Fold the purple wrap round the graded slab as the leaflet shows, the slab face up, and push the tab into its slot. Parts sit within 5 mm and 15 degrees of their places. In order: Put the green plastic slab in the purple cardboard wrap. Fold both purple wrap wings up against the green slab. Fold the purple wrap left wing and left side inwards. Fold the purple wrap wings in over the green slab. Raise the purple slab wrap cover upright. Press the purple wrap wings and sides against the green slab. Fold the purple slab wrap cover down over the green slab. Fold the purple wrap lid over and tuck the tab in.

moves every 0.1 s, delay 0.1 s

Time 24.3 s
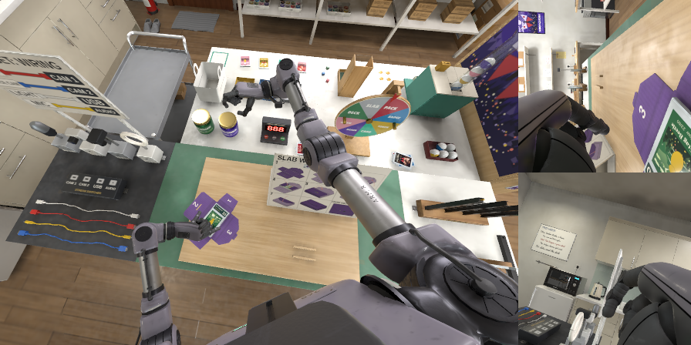C570 R472637364435568466426433509027t515518608i523575609m505543574r489540566l473537560e544606306 L447689264547564561417509555066t515510624i525401627m505457574r489460566l473462559e434647179

B474492557
L501500499 B471491564
B470491567
B470491566
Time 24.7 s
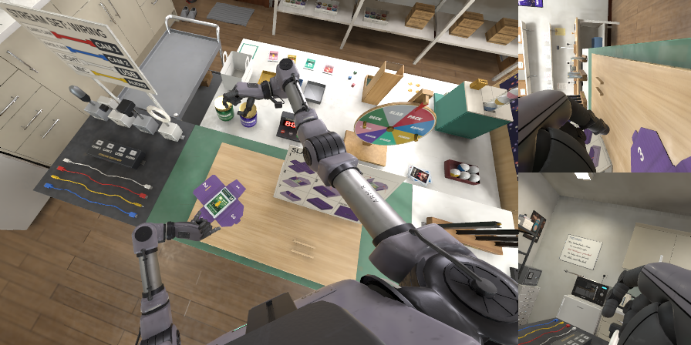C570 R468638364435568466426433509027t515518608i523575609m505543574r489540566l473537560e541607306 L443689264547564561417509554066t515510624i525401627m505457574r489460566l473462559e430648181

B474492558
B479493549
B485495536
B492497519
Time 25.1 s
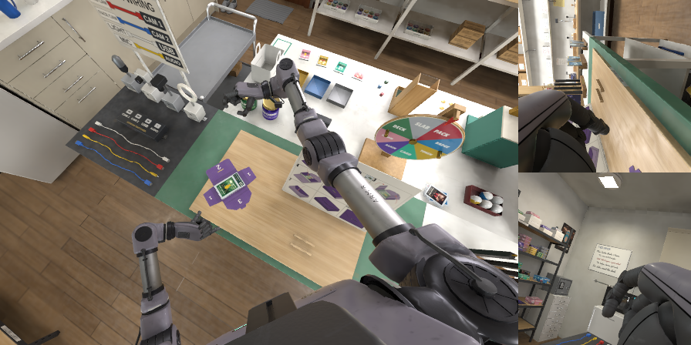C571 R471639360435568466426433509027t515518608i523575609m505543574r489540566l473537560e543607302 L446690260547564561417509555066t515510624i525401627m505457574r489460566l473462559e433648175

hold
hold
hold
hold
